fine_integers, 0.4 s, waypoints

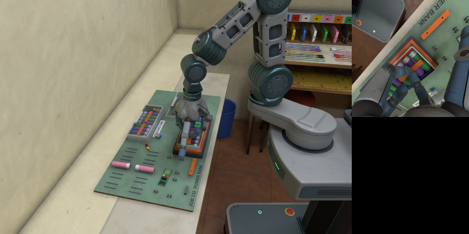R 442 -64 63, 4 -1 -100, 97 -24 4, 0, tips 0 -11 157, 126 0 136, 0 6 157, -20 0 125. Base. Camera 458 687 686, 4 -81 -59, -100 -2 -3
44219,-6417,6260,24484,19145,292,0,0,-1097,15700,12621,0,13564,0,583,15693,-2028,0,12491,0,0,0

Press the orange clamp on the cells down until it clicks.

44266,-6446,6239,24481,19145,282,30,0,-93,15519,12612,0,13594,0,1227,15564,-2034,0,12519,-11,0,3
